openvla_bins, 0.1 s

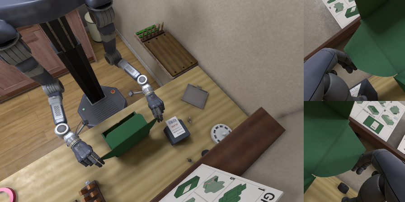R -264 301 755, 54 73 42, 55 7 -83, 55, tips 15 11 124, 22 81 126, 6 82 125, -10 41 66, -21 39 59. L 31 98 872, 28 91 31, -34 -21 92, 55, tips 15 -11 124, 22 -81 125, 7 -82 126, -10 -40 66, -22 -39 59. Base. Camera 953, 7 -42 -90

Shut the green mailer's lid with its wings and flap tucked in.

126 123 131 128 128 128 147 128 128 128 128 128 128 128 128 128 128 128 128 128 128 128 123 124 130 128 128 128 147 128 128 128 129 127 128 128 128 128 128 128 128 128 128 128 128 128 128
